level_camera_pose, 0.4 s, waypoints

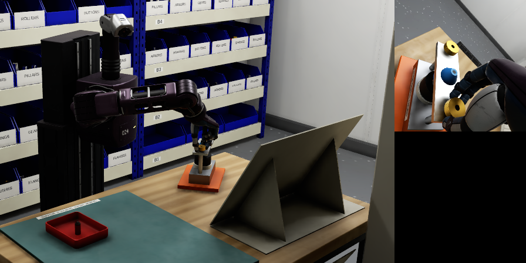R 37 632 1786, 0 100 0, 62 0 79, 22, tips 12 20 105, 21 54 106, 6 55 105, -8 34 55, -18 32 50. Base. Camera 759, 1 31 95, 100 -4 0
R509658696500600500562500579022t500500500i500500500m500500500r500500500l500500500 B500500500

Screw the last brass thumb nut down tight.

R509658696500600500597500524005t502518495i499493497m499494497r500500498l501500498
